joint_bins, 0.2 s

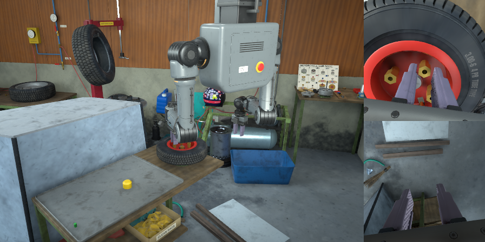R joints -14 -9 32 106 -52 -90 -81, 299 -340 112, 1 0 -100, -98 -18 -1, 40. L joints -5 -1 -18 99 -21 -95 -60, 376 97 135, 0 -1 -100, 99 -15 0, 26. Torso joints 642. Base. Camera -940 876 837, 79 -50 -35, -54 -84 -1

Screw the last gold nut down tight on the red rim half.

128 128 128 128 128 128 128 110 128 132 118 130 165 129 187 71 128 128 128 128
